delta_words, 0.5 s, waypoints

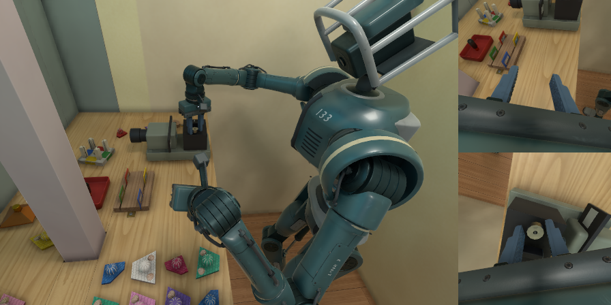R -96 486 791, -1 100 1, -79 0 -62, 34. L -72 432 417, -37 54 76, 93 28 25, 50. Base. Camera 1547, 4 60 80, 100 -7 0

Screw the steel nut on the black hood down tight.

R up 1 tipaway 1 ccw 63 tipright 1 L up 1 B500500500
